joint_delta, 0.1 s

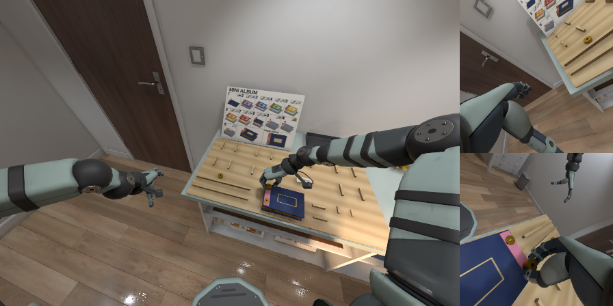R joints 131 29 8 102 -15 -32 -90, 478 -188 68, -1 0 -100, 16 99 0, 17, tips 12 24 105, 20 53 105, 5 53 105, -8 34 51. L joints 136 54 43 131 56 19 -21, 458 247 117, -1 1 -100, -100 -1 1, 81, tips 13 25 94, 18 -104 95, 4 -105 96, -11 -105 93. Torso joints 680. Base. Camera 136 -4 615, 71 -4 -71, -6 -100 0

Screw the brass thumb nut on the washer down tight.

R548528502611565713668485t503517494i499492498m500492496r500501498 Lt500501500i500501500m500500500r500501501 B500500500
